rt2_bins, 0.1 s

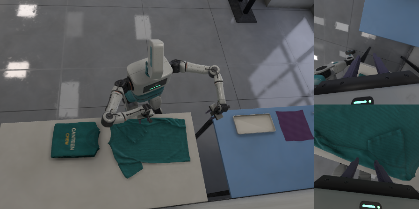R 282 -147 878, 0 0 -100, -14 -99 0, 60. L 495 372 928, -17 3 -98, 98 3 -17, 50. Base. Camera 822 -542 2587, -33 30 -90, 47 88 12

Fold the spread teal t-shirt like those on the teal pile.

0 128 128 128 128 128 128 135 128 128 128 128 128 128 156 131 128 116
